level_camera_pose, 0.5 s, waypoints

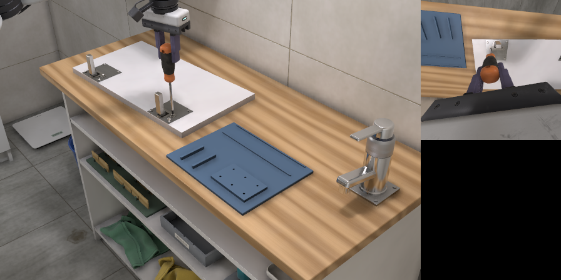R -124 581 1211, 0 100 0, -84 0 55, 31. Camera 778, -2 57 82, 100 4 0
R469645553500600500416500555031

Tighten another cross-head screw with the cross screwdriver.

R469646552500600500514500599022
